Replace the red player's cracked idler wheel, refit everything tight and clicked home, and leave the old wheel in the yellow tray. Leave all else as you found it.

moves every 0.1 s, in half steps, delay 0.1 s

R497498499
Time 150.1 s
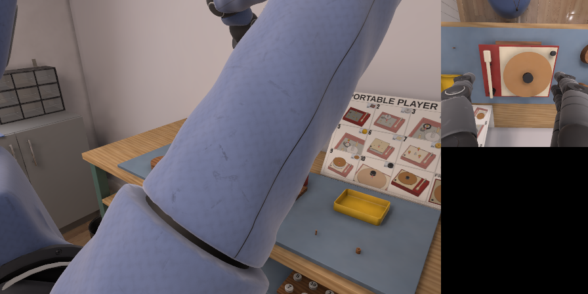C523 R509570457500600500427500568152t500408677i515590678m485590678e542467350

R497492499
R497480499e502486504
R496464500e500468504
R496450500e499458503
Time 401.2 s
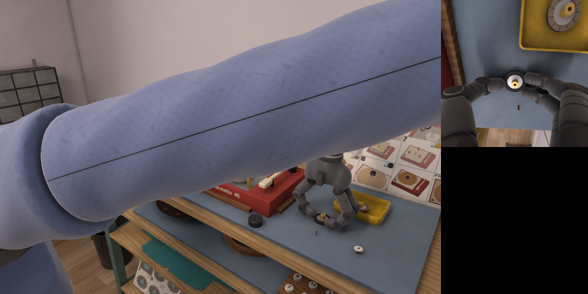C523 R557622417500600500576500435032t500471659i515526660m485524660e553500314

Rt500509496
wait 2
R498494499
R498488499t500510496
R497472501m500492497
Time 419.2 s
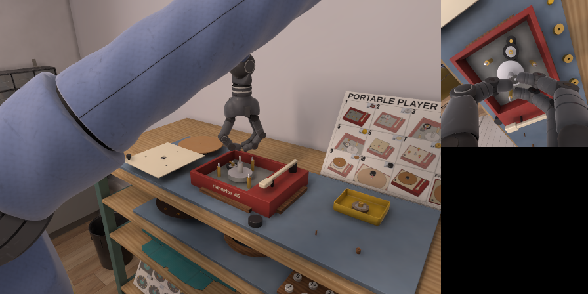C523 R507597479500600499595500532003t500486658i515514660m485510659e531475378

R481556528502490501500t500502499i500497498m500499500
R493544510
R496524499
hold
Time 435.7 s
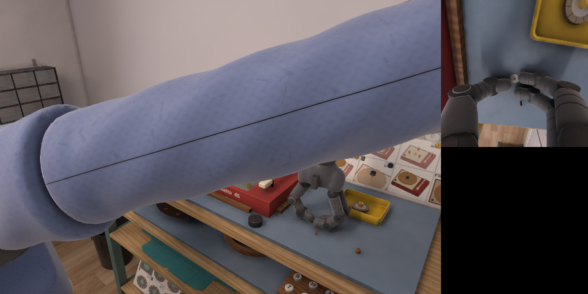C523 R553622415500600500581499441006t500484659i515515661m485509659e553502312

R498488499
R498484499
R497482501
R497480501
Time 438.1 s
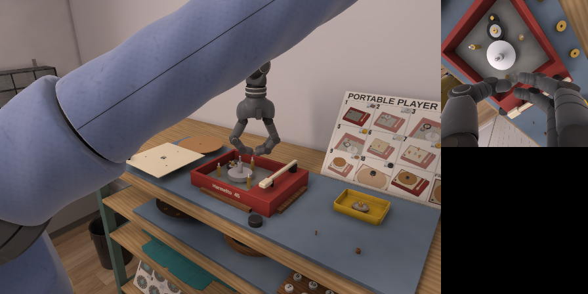C523 R516595467500600499599500514006t500484659i515515661m485509659e538477365

R442532579502468501500e473516586
R454552561502474501500
R475556534503484499500
R489546512
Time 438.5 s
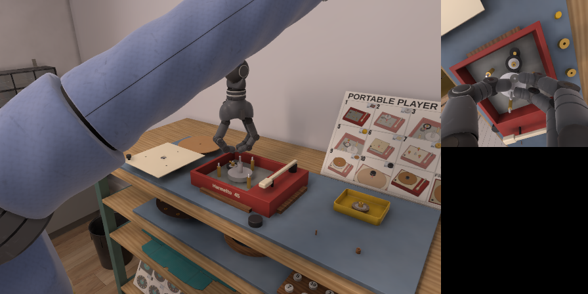C523 R504602484500600499593501538006t500484659i515515661m485509659e531479384

R496524499
R497506498502500501500
hold
hold
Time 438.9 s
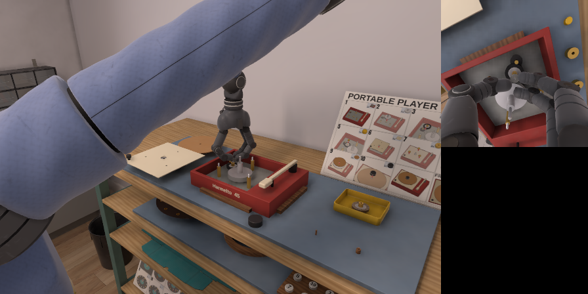C523 R502609486500600500591500541006t500484659i515515661m485509659e532483387

R497502501
R497506501
R496506499
R496504499
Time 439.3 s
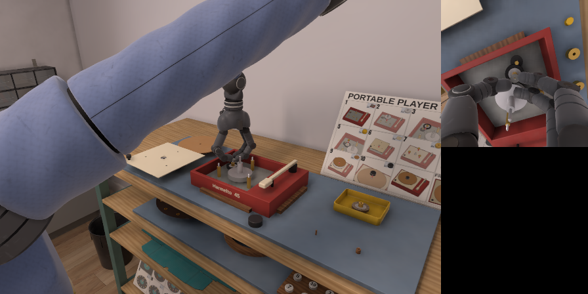C523 R502610486499600500591501541006t500484659i515515661m485509659e532483387

hold
hold
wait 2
R500498500
R500500500
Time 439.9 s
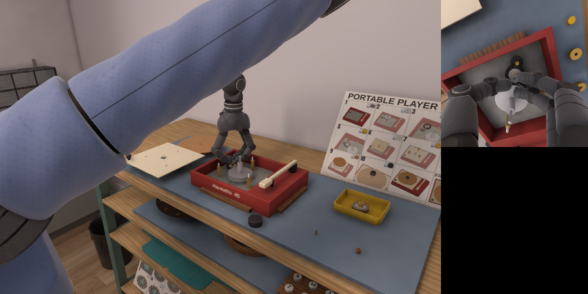C523 R502611486499600500591501540006t500484659i515515661m485509659e532484388

hold
R496500499
hold
R497500501
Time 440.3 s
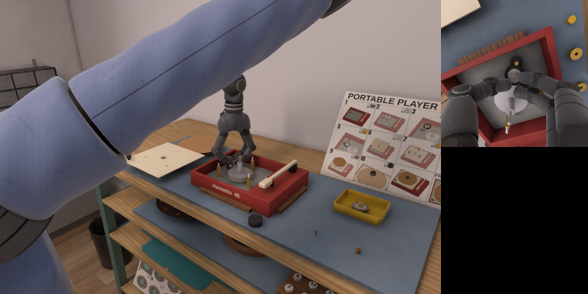C523 R502611486499600500591501540006t500484659i515515661m485509659e532484388

hold
R498500499
hold
R497500501
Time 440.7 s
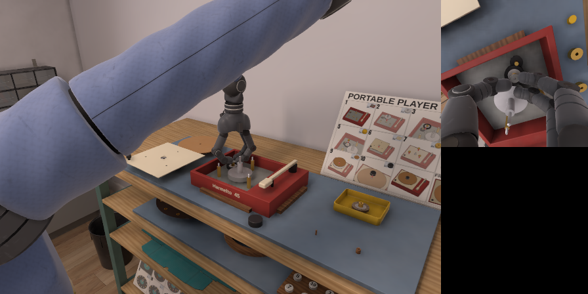C523 R502612486499600500591501540006t500484659i515515661m485509659e532484388

R497502501
R496502499
R496502499
hold
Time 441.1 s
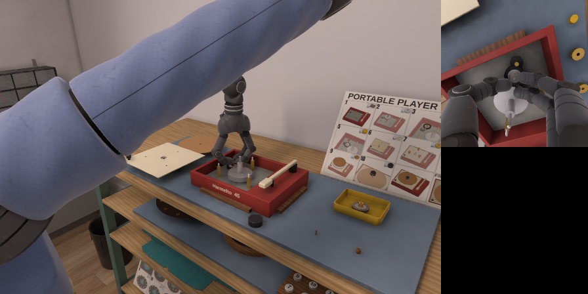C523 R502612486499600500591501540006t500484659i515515661m485509659e533485388

hold
hold
Rt500501500i500497498
Rt500499500i500499500
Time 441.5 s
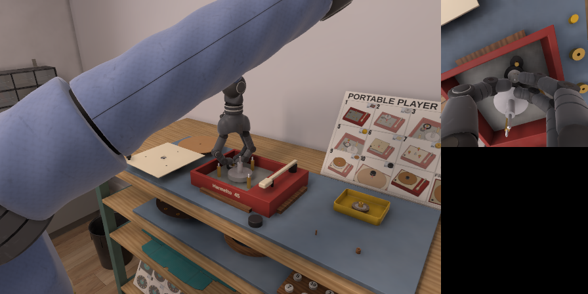C523 R502613486499600500591500540006t500484659i515515661m485509659e533485388

Rt500498500i500502500m500502500
Rt500497500i500503500m500503500
R498498499t500496500i500505500m500505500
Rm500508501
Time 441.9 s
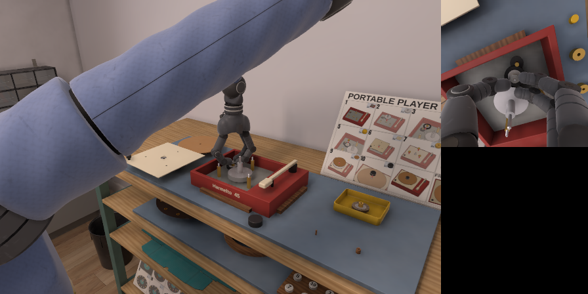C523 R502613486499600500591501540010t500481659i515517661m485511659e533485388

Ri500503499m500507501
Ri500501499m500506501
hold
Rm500503501
R497496501m500503501
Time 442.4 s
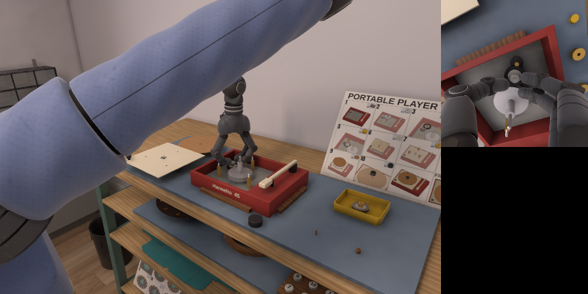C523 R502613486500600500591500541018t500479659i515520660m485518659e533485388

R497490501
R498484499m500503501
R498476499
R498464503500502500500m500499500
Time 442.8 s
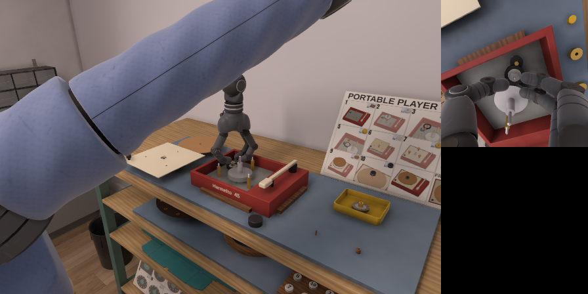C523 R502611486499600500591500540019t500479659i515520660m485521660e532484388

R499450509500508500500m500499500
R504448529498526499500
R515454561498554499500
R522468585498574499500
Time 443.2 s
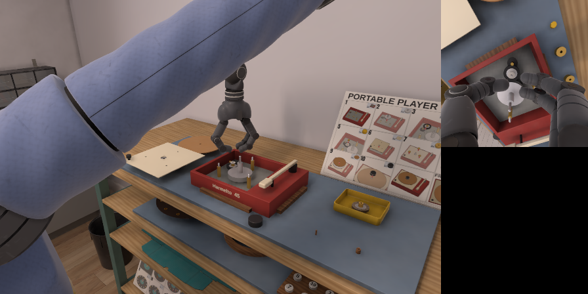C523 R504601491500600500596500527019t500479659i515520660m485520660e530481388

R524484596498584499500e471528575
R524504596499588497500e470540581
R524522596499588497500e465546585
R520544581501574498500e465542577
